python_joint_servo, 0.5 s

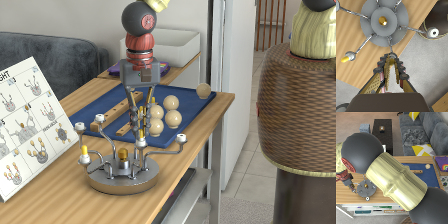R joints -36 29 32 78 1 41 109, 544 383 1052, 0 1 -100, -96 -29 0, 11. Torso joints 411. Base. Camera 435 1673 1602, 3 -93 -36, -100 -3 0
arm.servo_j([-0.636, 0.500, 0.552, 1.353, 0.014, 0.723, 1.898])
arm.gripper.move(0.011)
torso.move(0.411)
base.move(0.000, 0.000, 0.000)

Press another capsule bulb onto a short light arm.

arm.servo_j([-0.640, 0.490, 0.545, 1.356, 0.001, 0.742, 1.911])
arm.gripper.move(0.030)
